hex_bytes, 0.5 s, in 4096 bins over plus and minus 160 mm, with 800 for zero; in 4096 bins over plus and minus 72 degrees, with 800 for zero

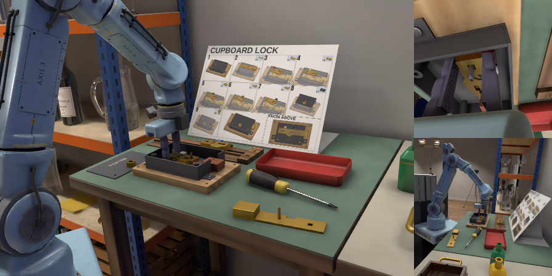R -104 329 903, 1 100 -1, 58 0 81, 29. Base. Camera 375, -2 32 95, 100 7 0

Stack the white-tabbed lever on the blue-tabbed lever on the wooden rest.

7FF7FD715800800800FE4800800800
